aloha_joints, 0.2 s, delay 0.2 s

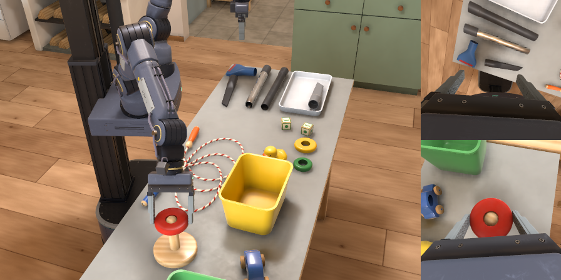R joints 55 28 -12 70 -25 36 -141, 283 -795 884, 2 -53 -85, -100 -4 0, 88. L joints -25 20 1 90 -19 79 30, 433 107 1009, 0 0 -100, 0 -100 0, 110. Torso joints 428. Base. Camera 509 -1664 1778, -10 80 -59, 99 9 -5
[-0.433, 0.358, 0.009, 1.574, -0.324, 1.375, 0.531, 1.00, 0.952, 0.494, -0.213, 1.230, -0.437, 0.628, -2.463, 0.80, 0.428, 0.000, 0.000, 0.000]

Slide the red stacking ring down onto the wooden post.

[-0.433, 0.358, 0.009, 1.574, -0.325, 1.375, 0.532, 1.00, 0.962, 0.576, -0.236, 1.273, -0.457, 0.500, -2.407, 0.72, 0.428, 0.000, 0.000, 0.000]
